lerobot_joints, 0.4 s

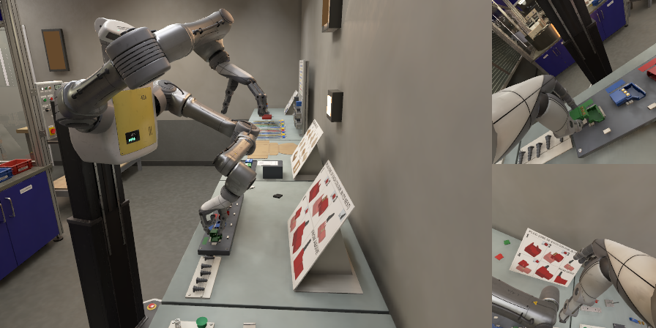R joints 100 47 -59 107 -104 99 -101, 541 -25 1334, 0 0 -100, 100 0 0, 104, tips 9 -10 133, 25 112 135, 7 113 135, -11 113 131. L joints 63 20 -75 96 101 -82 -82, 432 -61 919, 0 1 -100, 97 25 0, 11, tips 15 -31 134, 18 -69 135, 7 -48 68, -11 -47 60. Torso joints 852. Base. Camera 878 -979 1475, -31 90 -30, 95 32 -3
{"right_j1.pos": 100.5, "right_j2.pos": 47.1, "right_j3.pos": -59.0, "right_j4.pos": 107.0, "right_j5.pos": -104.3, "right_j6.pos": 98.7, "right_j7.pos": -101.3, "right_grip.pos": 100, "right_thumb_x.pos": 8.8, "right_thumb_y.pos": -10.0, "right_thumb_z.pos": 133.1, "right_index_x.pos": 24.9, "right_index_y.pos": 112.2, "right_index_z.pos": 134.9, "right_middle_x.pos": 6.5, "right_middle_y.pos": 112.7, "right_middle_z.pos": 135.3, "right_ring_x.pos": -11.4, "right_ring_y.pos": 113.1, "right_ring_z.pos": 131.4, "left_j1.pos": 62.9, "left_j2.pos": 19.8, "left_j3.pos": -74.6, "left_j4.pos": 96.4, "left_j5.pos": 101.0, "left_j6.pos": -82.2, "left_j7.pos": -81.7, "left_grip.pos": 10, "left_thumb_x.pos": 15.4, "left_thumb_y.pos": -31.3, "left_thumb_z.pos": 133.9, "left_index_x.pos": 18.1, "left_index_y.pos": -68.6, "left_index_z.pos": 135.2, "left_middle_x.pos": 7.5, "left_middle_y.pos": -48.1, "left_middle_z.pos": 67.8, "left_ring_x.pos": -10.7, "left_ring_y.pos": -47.0, "left_ring_z.pos": 60.0, "t1.pos": 851.7, "forward.pos": 0.0, "left.pos": 0.0, "turn_left.pos": 0.0}

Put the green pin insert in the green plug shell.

{"right_j1.pos": 100.6, "right_j2.pos": 47.1, "right_j3.pos": -59.0, "right_j4.pos": 106.9, "right_j5.pos": -104.1, "right_j6.pos": 98.8, "right_j7.pos": -101.3, "right_grip.pos": 100, "right_thumb_x.pos": 8.8, "right_thumb_y.pos": -9.9, "right_thumb_z.pos": 133.1, "right_index_x.pos": 24.9, "right_index_y.pos": 112.2, "right_index_z.pos": 134.9, "right_middle_x.pos": 6.5, "right_middle_y.pos": 112.7, "right_middle_z.pos": 135.4, "right_ring_x.pos": -11.4, "right_ring_y.pos": 113.0, "right_ring_z.pos": 131.4, "left_j1.pos": 62.7, "left_j2.pos": 19.6, "left_j3.pos": -75.8, "left_j4.pos": 95.5, "left_j5.pos": 100.6, "left_j6.pos": -81.2, "left_j7.pos": -82.7, "left_grip.pos": 0, "left_thumb_x.pos": 15.9, "left_thumb_y.pos": -51.2, "left_thumb_z.pos": 127.9, "left_index_x.pos": 20.4, "left_index_y.pos": -48.6, "left_index_z.pos": 128.0, "left_middle_x.pos": 7.5, "left_middle_y.pos": -48.2, "left_middle_z.pos": 68.2, "left_ring_x.pos": -10.7, "left_ring_y.pos": -46.3, "left_ring_z.pos": 60.2, "t1.pos": 850.4, "forward.pos": 0.0, "left.pos": 0.1, "turn_left.pos": 0.0}
